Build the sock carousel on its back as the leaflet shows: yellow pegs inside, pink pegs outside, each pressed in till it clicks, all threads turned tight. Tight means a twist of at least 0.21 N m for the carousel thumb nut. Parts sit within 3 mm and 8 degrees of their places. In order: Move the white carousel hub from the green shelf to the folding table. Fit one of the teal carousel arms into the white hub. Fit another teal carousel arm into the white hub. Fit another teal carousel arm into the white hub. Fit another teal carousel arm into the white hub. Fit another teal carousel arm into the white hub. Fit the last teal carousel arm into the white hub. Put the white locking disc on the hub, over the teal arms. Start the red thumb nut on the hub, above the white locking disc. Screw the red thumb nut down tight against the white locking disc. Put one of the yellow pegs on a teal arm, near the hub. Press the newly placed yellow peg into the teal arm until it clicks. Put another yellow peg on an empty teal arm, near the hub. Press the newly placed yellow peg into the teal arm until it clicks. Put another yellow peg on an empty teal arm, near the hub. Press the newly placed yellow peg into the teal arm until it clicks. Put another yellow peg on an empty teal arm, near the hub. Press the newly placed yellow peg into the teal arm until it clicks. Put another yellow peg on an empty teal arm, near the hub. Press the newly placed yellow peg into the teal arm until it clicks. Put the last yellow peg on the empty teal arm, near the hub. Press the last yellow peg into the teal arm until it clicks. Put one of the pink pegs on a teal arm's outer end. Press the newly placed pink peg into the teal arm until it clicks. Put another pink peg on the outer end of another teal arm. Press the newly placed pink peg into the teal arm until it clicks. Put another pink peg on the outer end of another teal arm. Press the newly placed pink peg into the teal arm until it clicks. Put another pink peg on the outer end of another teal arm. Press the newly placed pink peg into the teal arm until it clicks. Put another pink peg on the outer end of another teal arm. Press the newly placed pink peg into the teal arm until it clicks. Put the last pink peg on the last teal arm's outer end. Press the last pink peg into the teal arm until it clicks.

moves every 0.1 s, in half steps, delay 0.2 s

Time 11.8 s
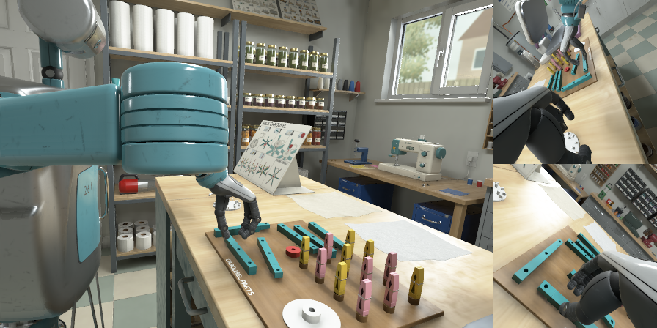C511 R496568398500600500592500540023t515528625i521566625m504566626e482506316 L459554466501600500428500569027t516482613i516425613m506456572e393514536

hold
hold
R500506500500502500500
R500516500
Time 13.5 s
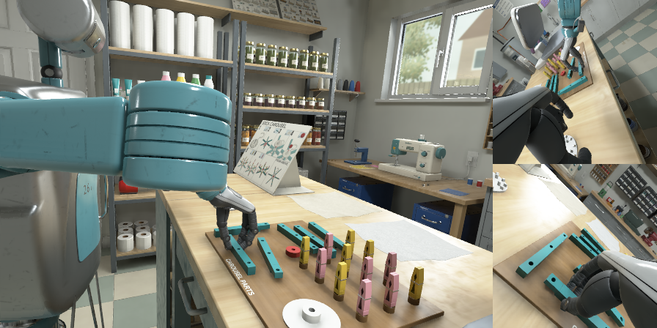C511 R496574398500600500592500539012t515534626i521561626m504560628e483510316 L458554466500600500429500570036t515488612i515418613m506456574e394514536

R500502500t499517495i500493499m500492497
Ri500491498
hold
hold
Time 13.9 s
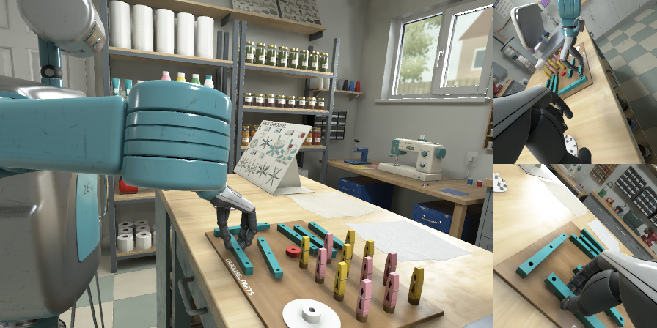C511 R496574398500600500592500539011t515535626i522561628m503560628e483510316 L458554466500600500429500570036t515488612i515418613m506456574e394514536

R500494500
R500480500
R500450500
R500424500
R500410500e488448496
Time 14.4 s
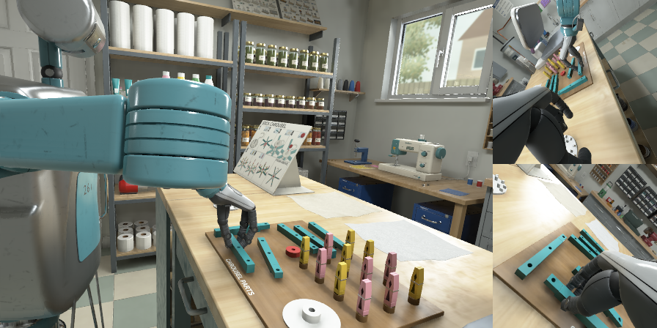C511 R496571398499600500592500539011t515535626i522561628m503560628e482507316 L458554466500600500429500570036t515488612i515418613m506456574e394514536

R500416500e488450498
R500448502
R500482500
hold
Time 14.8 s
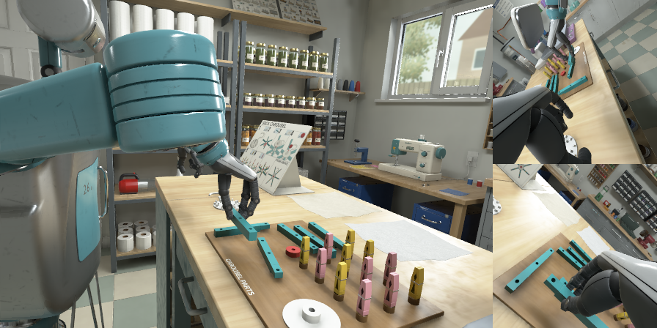C511 R495553398500600500592500539011t515535626i522561628m503560628e480498315 L458554466500600500429500570036t515488612i515418613m506456574e394514536

hold
hold
R500494500500500498500e500504502 L500492500
R500480500e502510500 L500482500e500498498
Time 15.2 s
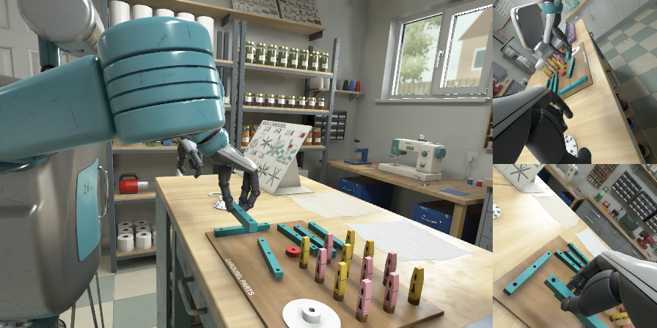C511 R496552398500600500592500539011t515535626i522561628m503560628e480498314 L458554466500600500429500570036t515488612i515418613m506456574e394514536

R498466500e500506500 L498470500e500496496
R498460500e498498500 L498460500e500486494
R500448500e494486502 L500446500e500472494
R498450500e494482502 L498450498e500472494
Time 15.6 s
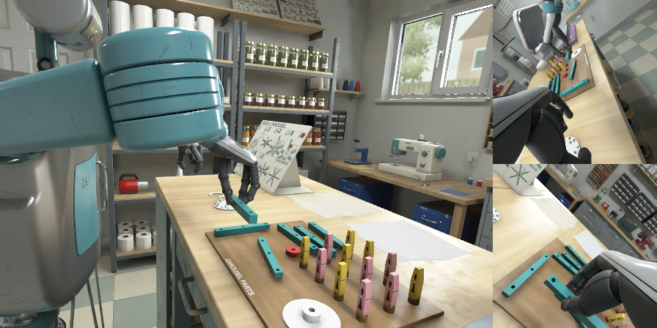C511 R495546398500600500592500539011t515535626i522561628m503560628e480499314 L458548466500600500429500570036t515488612i515418613m506456574e393512536

R500454500e494480502 L500454500e498470494
R500458500e494476502 L502458500e498468494
R500460500e494476502 L500460500e498468494
R500462500e494476502 L500462500e496470494
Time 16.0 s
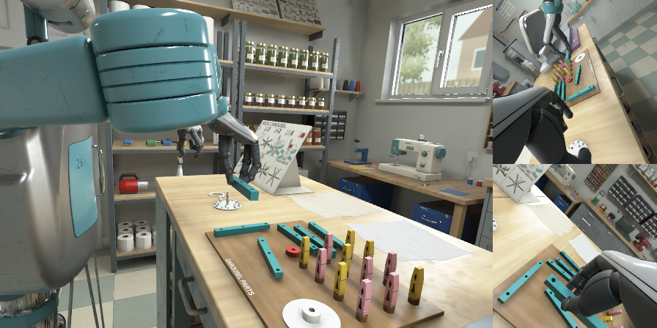C511 R495535398500600500592500539011t515535626i522561628m503560628e478494315 L458537466500600500429500570036t515488612i515418613m506456574e393505534

R500458500e494474504 L500458500e496468494
R500456500e494472504 L500456500e498466494
R500458500e494474504 L500458500e498468494
R502460500e494476504 L502458500e498468494
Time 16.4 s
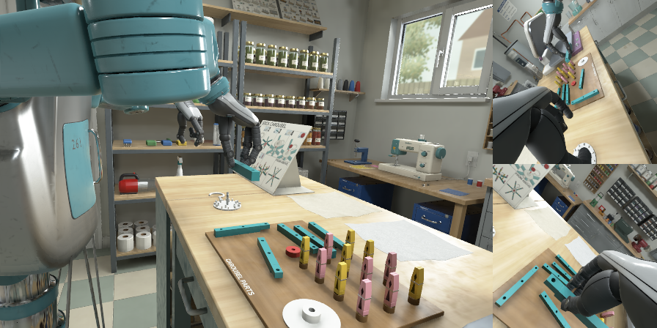C511 R495526398500600500592500539011t515535626i522561628m503560628e477489315 L458528466500600500429500570036t515488612i515418613m506456574e393498533

R502458500e494474504 L502458500e498466494
R500458500e494476504 L500458500e498466494
R500458500e494478506 L500458500e498468494
R500462500e494480506 L500460500e498470494
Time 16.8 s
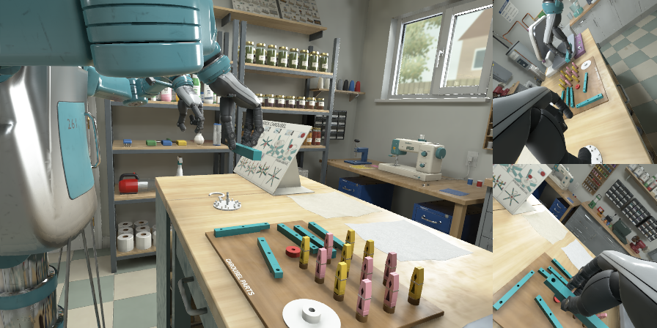C511 R495517398500600500592500539011t515535626i522561628m503560628e475483316 L458519466500600500429500570036t515488612i515418613m506456574e393491532

R500470500e494486506 L500470500e498476494
R500482500e496502508 L502484500e500490494
R502494500e498512508 Le502502496
hold
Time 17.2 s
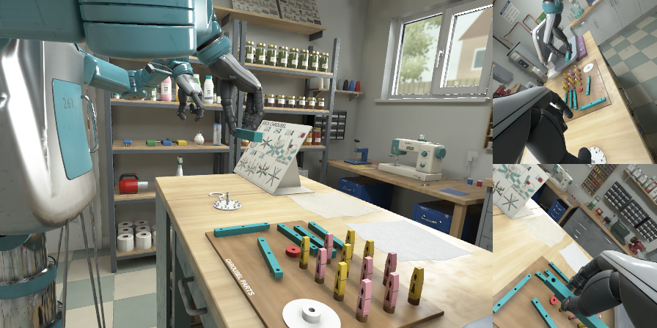C511 R495511398500600500592500539011t515535626i522561628m503560628e474481316 L458512466500600500429500570036t515488612i515418613m506456574e392486531

L500498502
R500498500500500500500
hold
B501501502
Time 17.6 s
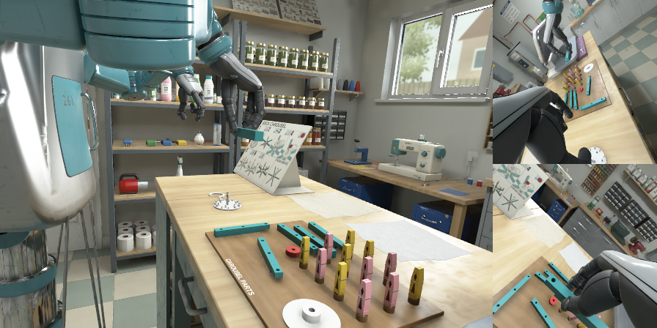C511 R496511398500600500592500539011t515535626i522561628m503560628e474482317 L458512466500600500429500570036t515488612i515418613m506456574e392487530

B504506511
R500498502 B510514527
B516523543
B521529555
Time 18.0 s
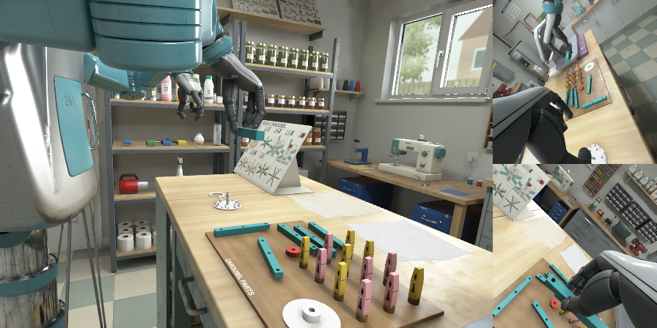C511 R497510404500600501591500542011t515535626i522561628m503560628e478482324 L457512471500600501426500567036t515488612i515418613m506456574e388486534

B523534562
B524535566
B523534564
B521531558
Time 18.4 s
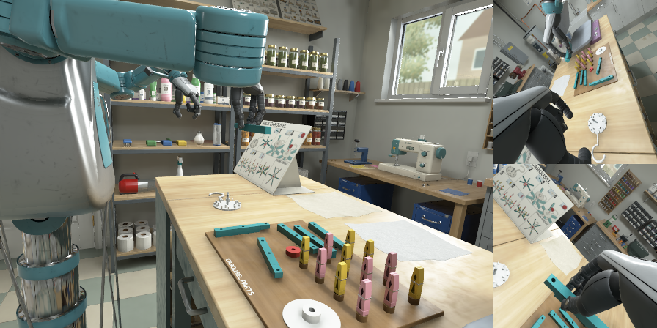C511 R499510444500600500581500559011t515535626i522561628m503560628e495482361 L447512503500600500415500552036t515488612i515418613m506456574e368486550

B517525547
B512517533
B506508517
hold
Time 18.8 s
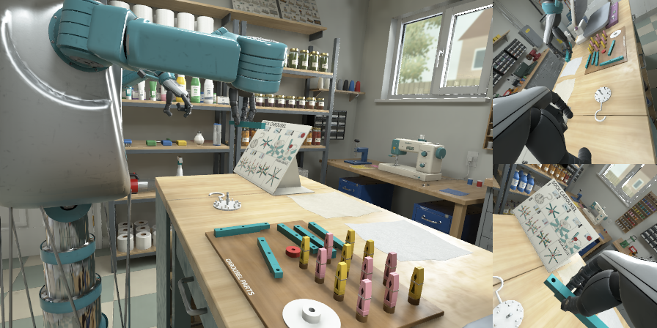C511 R494510476500600500571500570011t515535626i522561628m503560628e504482392 L434512526500600500408500539036t515488612i515418613m506456574e349486560

L502498494
hold
hold
hold
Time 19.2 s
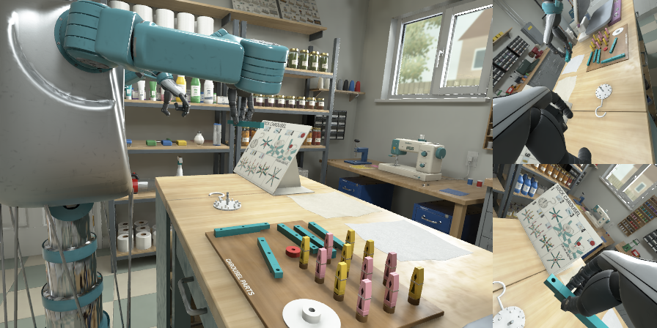C511 R494510476500600500571500570011t515535626i522561628m503560628e504482393 L434512525500600500408500538036t515488612i515418613m506456574e349486560

hold
hold
R508538506498472500500
R514578514496444500500
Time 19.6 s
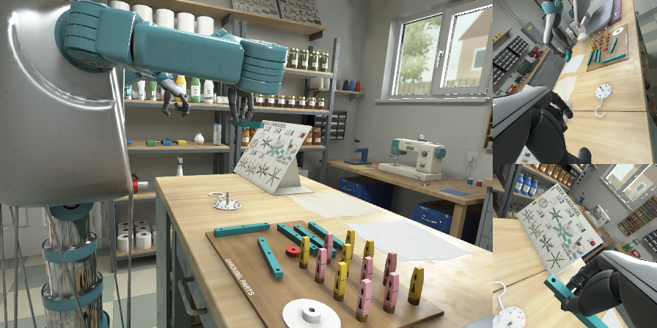C511 R494510476500600500571500571011t515535626i522561628m503560628e504482393 L434512525500600500408500538036t515488612i515418613m506456574e349486560

R518594514496434498500
R518594514496432498500
R516594514496432498500
R516596514496432496500
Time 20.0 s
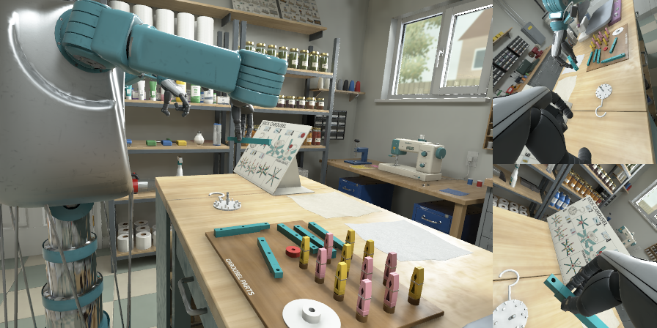C511 R497528479502600497533503594011t515535626i522561628m503560628e503490387 L434512526500600500408500538036t515488612i515418613m506456574e349486561

R518596516498432496500
R516596514498432496500
R516598512498436496500
R514596512500446496500
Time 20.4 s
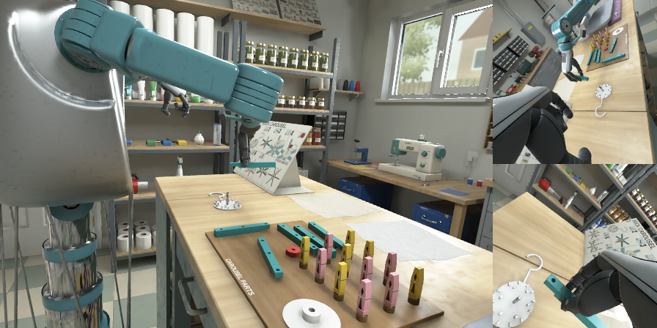C511 R501549482506600495483505598011t515535626i522561628m503560628e501497390 L434512526500600500408500538036t515488612i515418613m506456574e349486561

R508576506500466496500e488526530
R502554502e492516516
R500542500
R500538500
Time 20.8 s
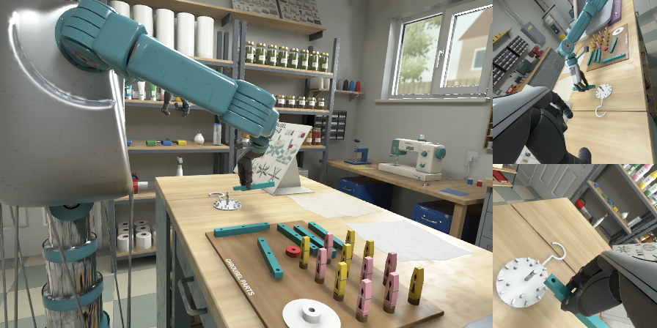C511 R503566484509600497458506590011t515535626i522561628m503560628e498503396 L434512526500600500408500538036t515488612i515418613m506456574e349486561

R500524500
hold
hold
hold
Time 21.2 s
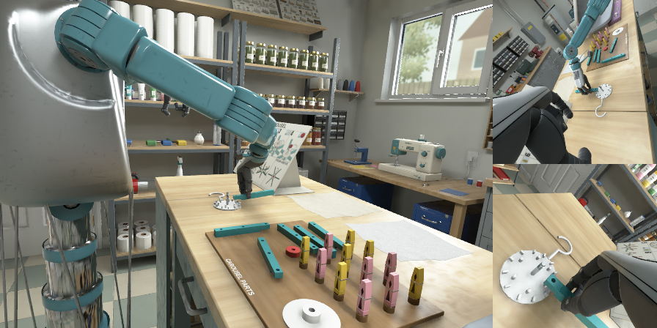C511 R503571484509600497458507591011t515535626i522561628m503560628e497505397 L434512526500600500408500538036t515488612i515418613m506456574e349486560

hold
R500504500500500502500
R500508498498498502500
R500510498
R500512500500498502500
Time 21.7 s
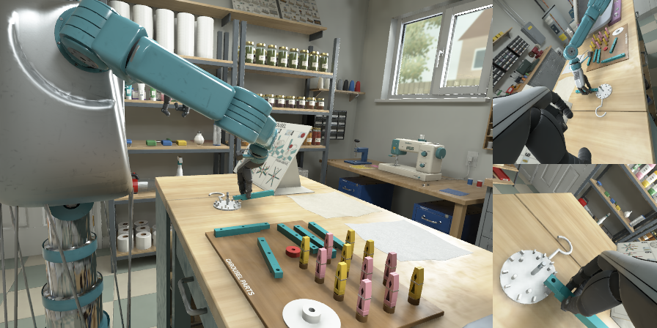C511 R503572484508600496458507590011t515535626i522561628m503560628e497506397 L434512526500600500408500538036t515488612i515418613m506456574e349486560

R500510502502500504500
R500506502502500506500
R502506500506500510500
R504508498512500512500
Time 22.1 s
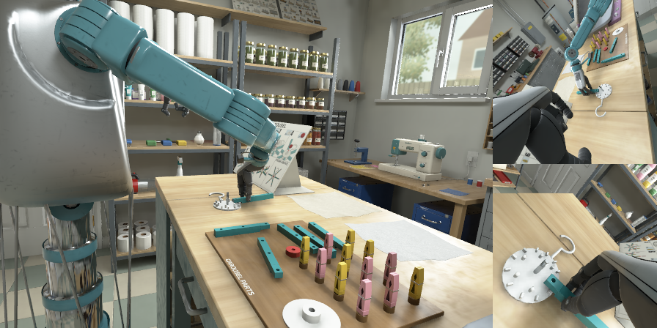C511 R503574484505600497457505590011t515535626i522561628m503560628e496507398 L434512526500600500408500538036t515488612i515418613m506456574e349486560

R504510496512500512500
R504508496508500508500
R502504498504500504500
hold
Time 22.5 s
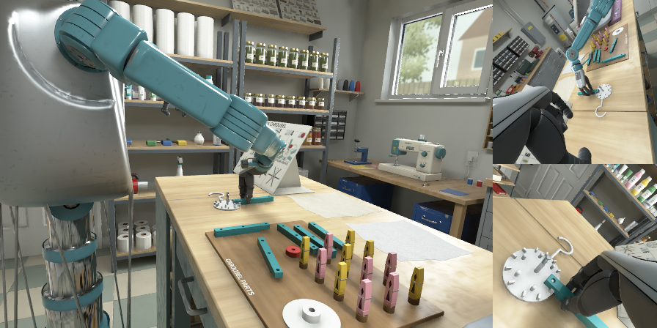C511 R503576483497600504457495590011t515535626i522561628m503560628e495510397 L434512526500600500408500538036t515488612i515418613m506456574e349486560

hold
Rt499504499i500494499m501494498
R500500500500498500500t499501499i500498499m500498499
Rt500499500i500501500m500501500
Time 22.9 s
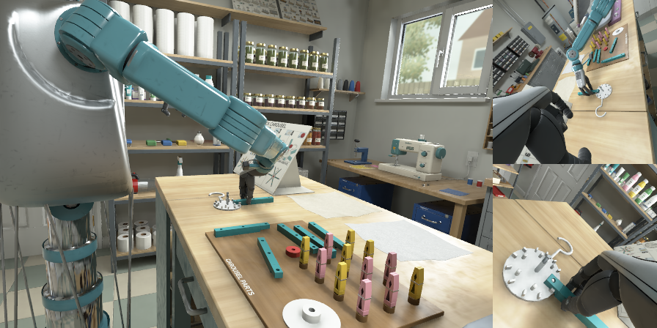C511 R503576483497600505457494590011t515534626i522561628m503560628e495510396 L434512526500600500408500538036t515488612i515418613m506456574e349486560

Ri500502500m500502500
Rt501500500i500503500m500503500
R500494500t500499500i500503500m500503500
R498462500498502500500t500496499i499505499m500504499
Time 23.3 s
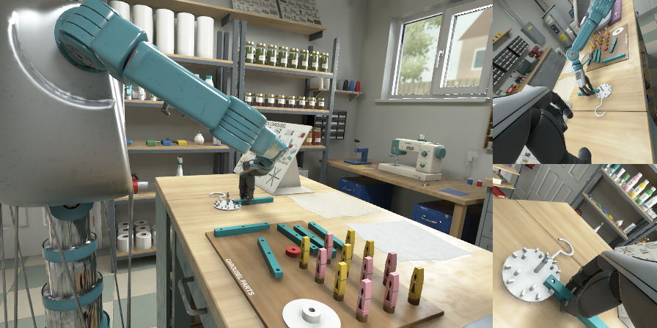C511 R503576483497600505456494590015t515532626i522562628m503562628e494510397 L434512526500600500408500538036t515488612i515418613m506456574e349486560

R502428496498504500500t500493499i499506499m500506498
R512416482500512500500t500495499i499503499m501504498
R528424462500526500500t500498499i500501499m501501498e520456438
R546450434498544500500i500499499e511458414
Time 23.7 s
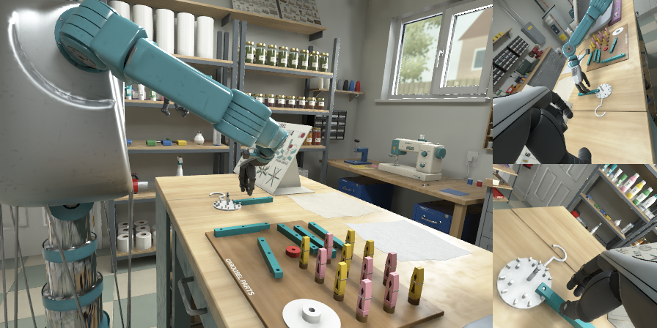C511 R504563482497600505460495592026t515527625i521568627m503567626e498505392 L434512526500600500408500538036t515488612i515418613m506456574e349486560

R561476412498558500500i500499499e499466400
R567492401498566502500t500501500m500499500e487470396
R567496401498568502500i500499500e483470408
R567496403498566500500
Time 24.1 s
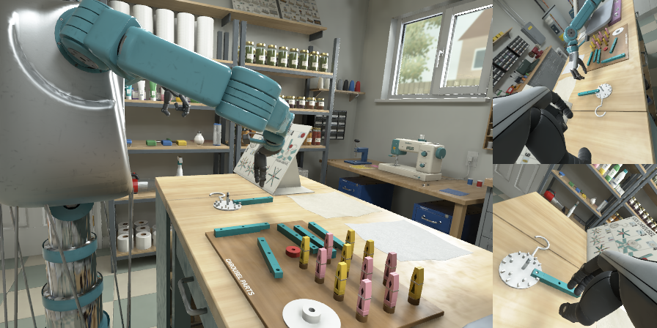C511 R517556464499600504499496600024t515527625i521566625m504567625e498497372 L434512526500600500408500538036t515488612i515418613m506456574e349486561

R569496403498566500500
R569496401498566500500
R569496401498568502500
R569496401498568502500
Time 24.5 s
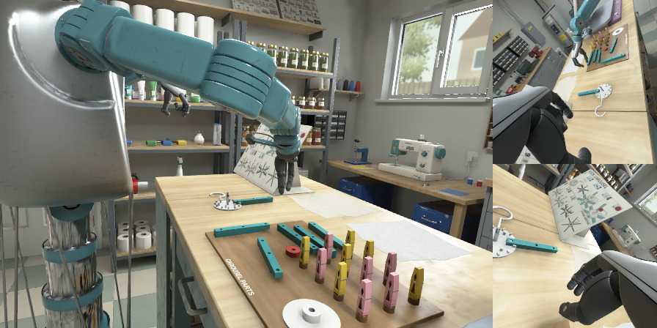C511 R532555443501600503547497588023t515528625i521566626m504566625e493491356 L434512526500600500408500538036t515488612i515418613m506456574e349487561

R567498403498566502500
R567500405498566500500
R563506412496562500500
R548524434498546502500
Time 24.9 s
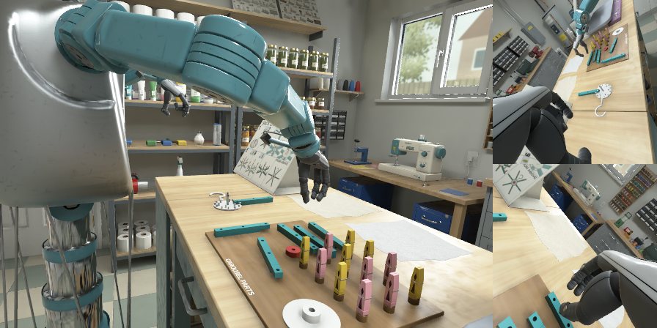C511 R545555425500600501580499560023t515528625i521566626m504566625e490488349 L434512526500600500408500538036t515488612i515418613m506456574e349487561

R530546458500528502500
R514560480498514500500
R504558494
R498536500
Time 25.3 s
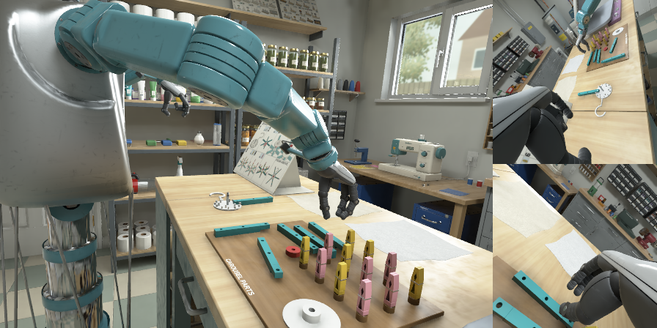C511 R554563412500600500594500533023t515528625i521566626m504566625e489490349 L434512526500600500408500538036t515488612i515418613m506456574e349487561

R498512502
hold
hold
R500506500
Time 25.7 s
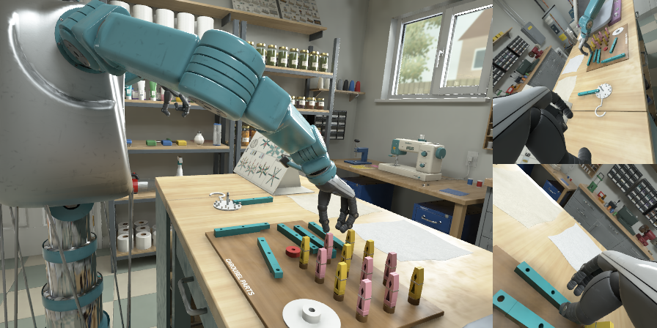C511 R554568412500600500595500533023t515528625i521566626m504566625e490492350 L434512526500600500408500538036t515488612i515418613m506456574e349487561

R502516500
R502528500e502506508
R500532500
R500522500
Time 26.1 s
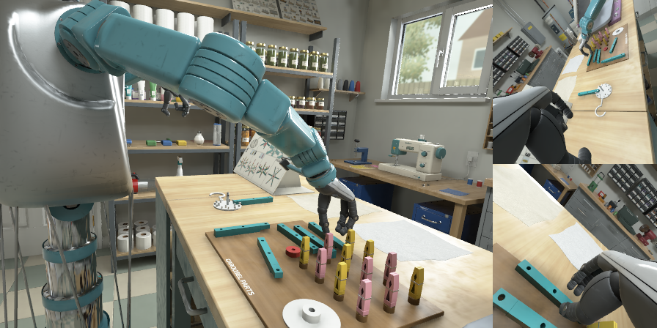C511 R554571412500600500595500533023t515528625i521566626m504566625e490493351 L434512526500600500408500538036t515488612i515418613m506456574e349486561

hold
hold
hold
Rt501511500i501494500m500493501
hold
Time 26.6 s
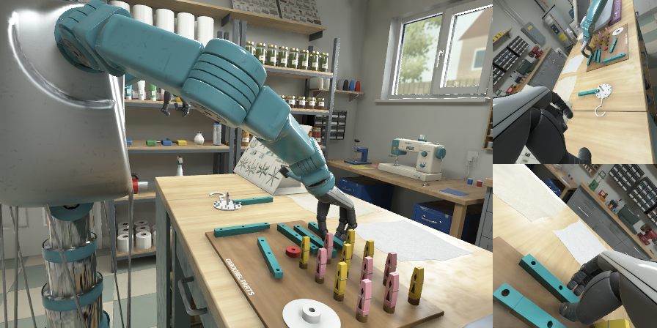C511 R554574412500600500595500533023t515528625i521566626m504566625e490495352 L434512526500600500408500538036t515488612i515418613m506456574e349486561

Ri500494500m500493501
Rt501508499i499494500m500492499
Rt501513497m500491498
Rt501517495i499494499m500491497
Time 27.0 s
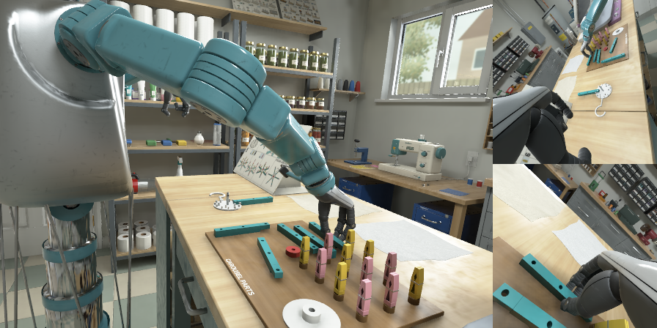C511 R554574412500600500595500533012t515534626i522561626m504561628e490494352 L434512526500600500408500538036t515488612i515418613m506456574e349486561

Rt500518495i500493499
Rt500519494
Rt499519494
hold
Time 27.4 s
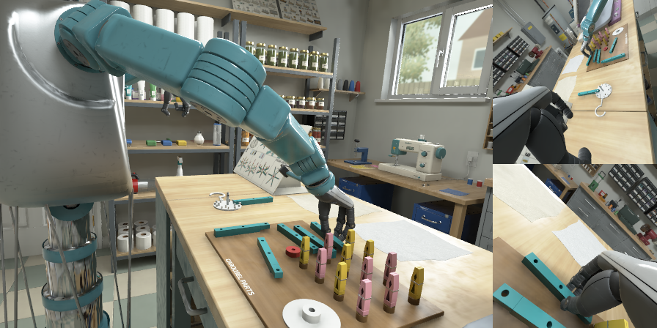C511 R554574412500600500595500533011t516535626i522561628m503560628e490494352 L434512526500600500408500538036t515488612i515418613m506456574e349486561

hold
R500492498
R500480498
R500456500
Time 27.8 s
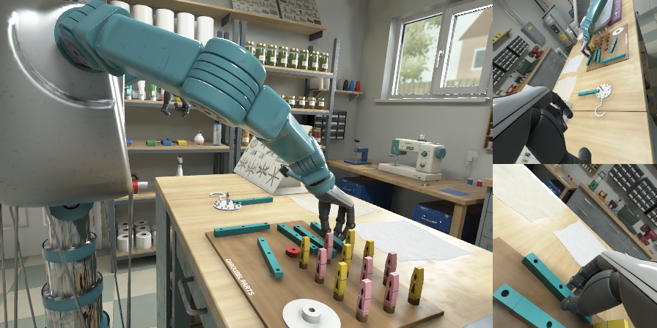C511 R554574412500600500595500533011t515535626i522561628m503560628e490494352 L434512526500600500408500538036t515488612i515418613m506456574e349486561

R500436500
R502426502
R496428506
R474442534502504502500
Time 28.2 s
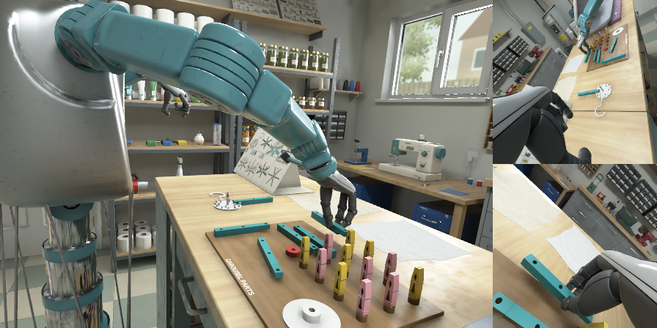C511 R554561412500600500595500533011t515535626i522562628m503560628e489489349 L434512526500600500408500538036t515488612i515418613m506456574e349486561

R450460564502510502500
R435484588502512502500
R427502599502514502500e524532552
R425510601502514504500
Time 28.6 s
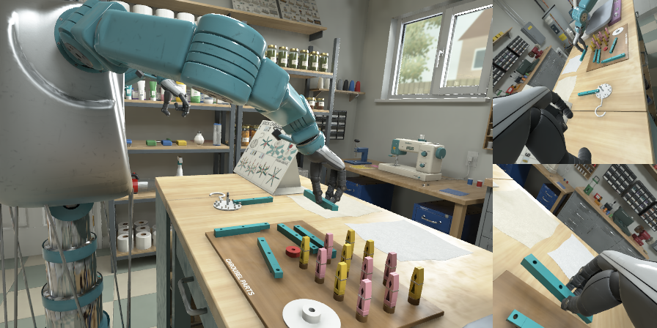C511 R545552424499600501596501527011t515535626i522562628m503560628e491489351 L434512526500600500408500538036t515488612i515418613m506456574e349486561

R425508601502514504500
R423510601502514504500
R423510603502514502500
R423510603502514502500e511544606
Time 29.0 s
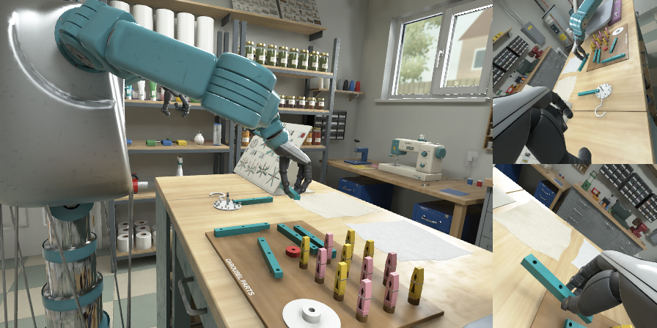C511 R528554445497600503599503516011t515535626i522562628m503560628e496499367 L434512526500600500408500538036t515488612i515418613m506456574e349486561

R423508601502514502500e503538610
R423508601502514502500e493536614
R423510601502514504500e481534618
R423510601502514502500e471530618
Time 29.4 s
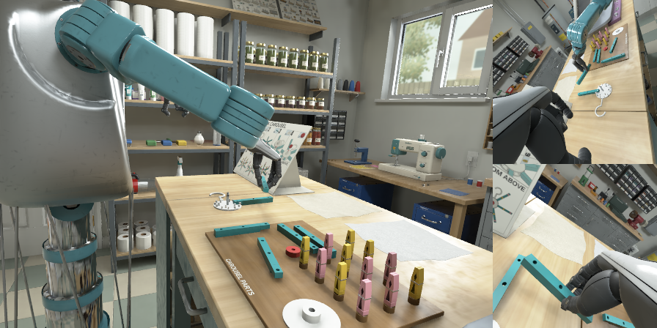C511 R511556467496600505600504506011t515535626i522562628m503560628e496508390 L434512526500600500408500538036t515488612i515418613m506456574e349486561

R425512599502514502500e463526616
R429520593502514502500e455522606
R439530580502512502500e453520588
R462536548e464516550
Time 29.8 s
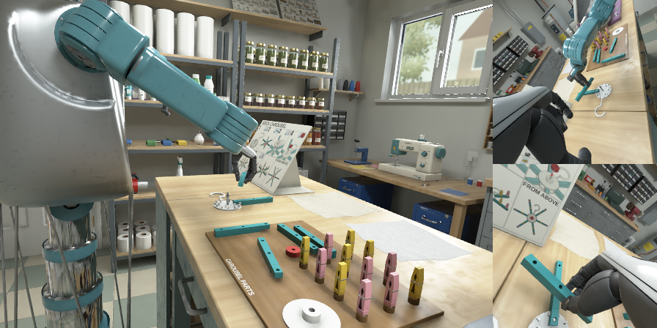C511 R495559489495600507600506495011t515535626i522562628m503560628e488514415 L434512526500600500408500538036t515488612i515418613m506456574e349486561

R486540516e482514512
R500540500
R500538498502500500500
R500524500
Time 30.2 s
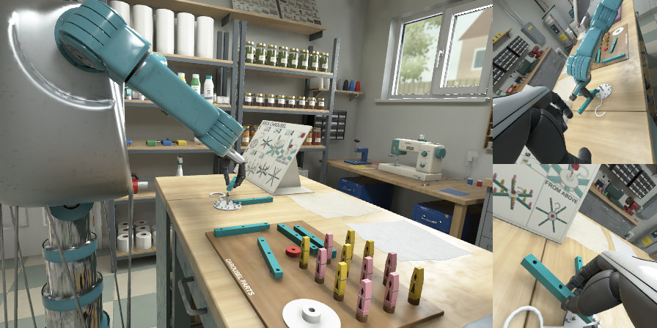C511 R490568495494600507599506492011t515535626i522562628m503560628e483517422 L434512526500600500408500538036t515488612i515418613m506456574e349486561

hold
hold
hold
hold
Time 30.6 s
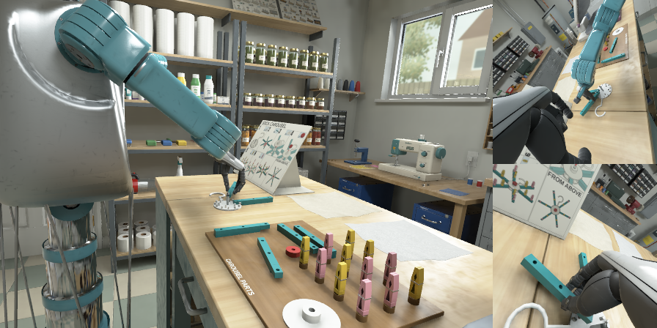C511 R490571495495600508599506492011t515535626i522562628m503560628e482518421 L434512526500600500408500538036t515488612i515418613m506456574e349486561

R500506498504498496500
R502512494508498494500
R502514496
R500512498
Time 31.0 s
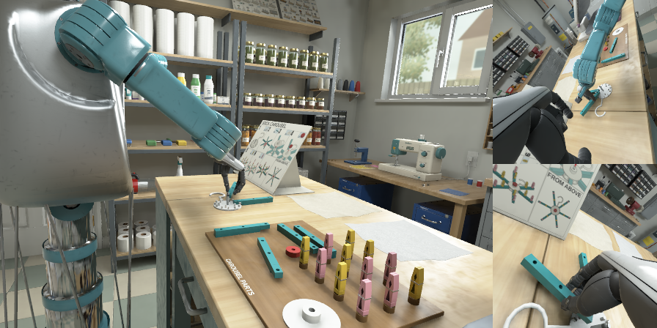C511 R490572494497599511600504493011t515535626i522562628m503560628e482519419 L434512526500600500408500538036t515488612i515418613m506456574e349486561

R502508502498500498500
R502506502496500496500
R500508502492500490500
R496512502490500486500
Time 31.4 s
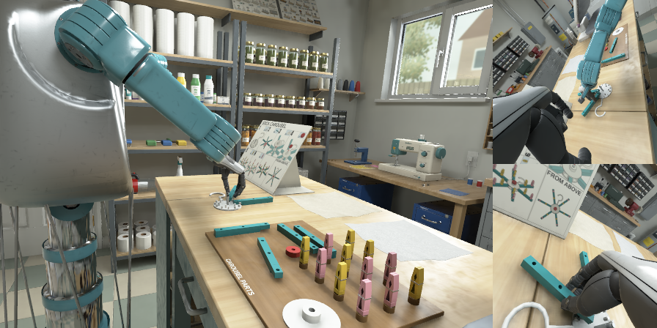C511 R491574494498600510600502493011t515535626i522562628m503560628e481520420 L434512526500600500408500538036t515488612i515418613m506456574e349486561

R496512502492500486500
R496512502494500490500
R498512500
hold
